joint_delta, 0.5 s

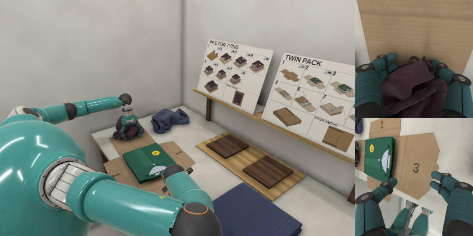R joints 54 102 -55 141 -109 32 -18, 388 -224 89, 39 46 -80, 1 -87 -49, 69, tips 0 -44 144, 12 43 145, -12 42 146. L joints 67 56 -39 80 -107 92 -164, 564 295 22, 2 -9 -100, -97 26 -4, 72, tips 0 45 145, 12 -44 147, -12 -44 147. Torso joints 440. Base. Camera -79 -715 757, 63 62 -47, 70 -72 -1

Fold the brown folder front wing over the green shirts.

R267489709533334506766499t500500500i500500500m500500500 L499499499499499498500501t500500500i500500500m500499500
